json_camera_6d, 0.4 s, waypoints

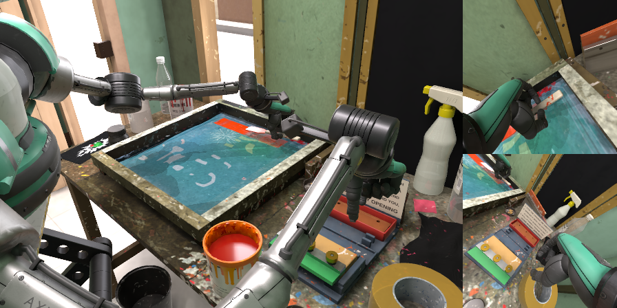R 214 88 611, 6 86 51, 56 -45 69, 18, tips 15 23 124, 15 70 126, 6 43 74, -10 40 66, -22 39 59. L 157 -51 1102, 15 87 46, -70 42 -58, 5, tips 18 -32 107, 18 -59 108, 7 -45 63, -10 -43 56, -22 -41 51. Base. Camera 597, -7 -86 -51
{"right": {"position": [0.214, 0.088, 0.611], "rotation": [-0.825, -0.247, 0.508, 0.562, -0.455, 0.691], "gripper": 0.018, "thumb": [0.015, 0.023, 0.124], "index": [0.015, 0.070, 0.126], "middle": [0.006, 0.043, 0.074], "ring": [-0.010, 0.040, 0.066], "little": [-0.022, 0.039, 0.059]}, "left": {"position": [0.157, -0.051, 1.102], "rotation": [0.700, 0.239, -0.673, -0.699, 0.423, -0.577], "gripper": 0.005, "thumb": [0.018, -0.032, 0.107], "index": [0.018, -0.059, 0.108], "middle": [0.007, -0.045, 0.063], "ring": [-0.010, -0.043, 0.056], "little": [-0.022, -0.041, 0.051]}, "base": [0.000, 0.000, 0.000]}

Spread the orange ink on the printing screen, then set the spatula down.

{"right": {"position": [0.214, 0.088, 0.611], "rotation": [-0.825, -0.247, 0.508, 0.562, -0.455, 0.691], "gripper": 0.018, "thumb": [0.015, 0.023, 0.124], "index": [0.015, 0.070, 0.126], "middle": [0.006, 0.043, 0.074], "ring": [-0.010, 0.040, 0.066], "little": [-0.021, 0.039, 0.059]}, "left": {"position": [0.190, -0.093, 1.045], "rotation": [0.581, -0.170, -0.796, -0.659, 0.475, -0.583], "gripper": 0.000, "thumb": [0.019, -0.044, 0.101], "index": [0.021, -0.048, 0.102], "middle": [0.007, -0.045, 0.062], "ring": [-0.010, -0.043, 0.056], "little": [-0.021, -0.041, 0.051]}, "base": [0.000, 0.000, 0.000]}
